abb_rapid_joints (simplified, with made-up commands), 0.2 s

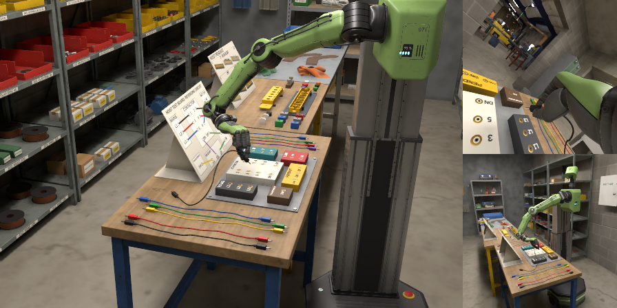R joints -53 56 44 88 24, 89 -514 930, 47 25 -84, 61 60 52, 1, tips 16 36 125, 16 59 126, 7 45 63, -10 43 56. Torso joints 853. Base. Camera 1807 -428 1676, -92 -7 -40, -8 100 1
MoveAbsJ [-53.1,56.1,44.4,88.3,24.0], v10, fine, tool0;
g_MoveTo 0.8;
Set_thumb [15.7,36.0,124.8];
Set_index [15.6,58.7,126.2];
Set_middle [6.5,44.8,62.9];
Set_ring [-10.3,42.8,55.8];
Set_torso [852.9];
Set_base [0.0,0.0,0.0];

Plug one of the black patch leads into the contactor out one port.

MoveAbsJ [-55.5,53.1,40.4,92.0,12.0], v300, fine, tool0;
g_MoveTo 0.0;
Set_thumb [17.2,48.8,120.9];
Set_index [17.6,46.6,122.2];
Set_middle [6.5,44.9,62.8];
Set_ring [-10.3,42.9,55.7];
Set_base [-0.1,0.0,0.0];
